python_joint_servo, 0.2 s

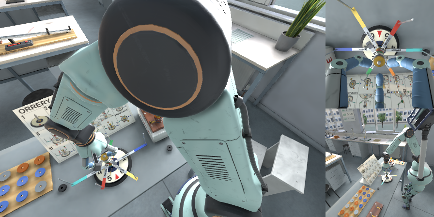R joints -38 17 115 -7 43 -16, 334 259 993, 1 -1 -100, 52 85 -1, 37, tips 0 -27 132, 23 13 133, -23 13 133. Torso joints 294. Base. Camera 34 168 1541, 52 -34 -78, -55 -84 0
arm.servo_j([-0.660, 0.299, 2.010, -0.122, 0.748, -0.276])
arm.gripper.move(0.037)
arm.move_thumb(0.000, -0.027, 0.132)
arm.move_index(0.023, 0.013, 0.133)
arm.move_middle(-0.023, 0.013, 0.133)
torso.move(0.294)
base.move(0.000, 0.000, 0.000)

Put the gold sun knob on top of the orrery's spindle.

arm.servo_j([-0.661, 0.288, 2.003, -0.120, 0.768, -0.278])
arm.gripper.move(0.038)
arm.move_thumb(0.000, -0.026, 0.132)
